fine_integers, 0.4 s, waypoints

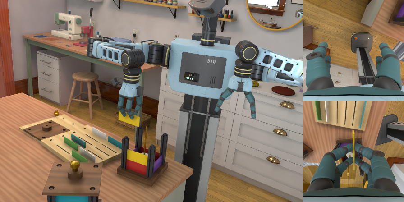R 439 -220 208, 0 0 -100, -96 27 -1, 0, tips 19 -6 130, 19 7 131, -19 8 130, -19 -6 130. L 370 169 278, 0 0 -100, 0 -100 0, 112, tips 19 66 131, 19 -66 131, -19 -66 131, -19 66 131. Base. Camera 1513 147 712, -90 -24 -36, -28 96 8
43908,-22004,20812,-18929,25045,-82,0,1852,-614,12986,1857,750,13068,-1857,780,13013,-1857,-594,13044,37012,16879,27752,-31393,0,33,11170,1857,6611,13104,1857,-6614,13101,-1857,-6614,13101,-1857,6613,13101,0,0,0

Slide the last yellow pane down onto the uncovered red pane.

43269,-12973,21262,-20069,24148,-8,0,1852,1235,11915,1857,-2213,11078,-1857,-2027,11178,-1857,2253,11114,37006,16961,27722,-31401,0,10,11170,1857,6612,13103,1857,-6614,13101,-1857,-6614,13101,-1857,6616,13100,-21,-15,0
